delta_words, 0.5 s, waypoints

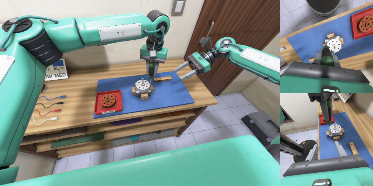R 209 346 421, -80 58 -15, -18 0 98, 58. L 59 330 420, 0 100 1, -94 0 34, 29. Base. Head -10 50. Camera 548, 0 77 64, 100 0 0

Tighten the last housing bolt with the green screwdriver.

R right 0 L right 1 up 12 tipnear 1 cw 19 close 29 B500500500
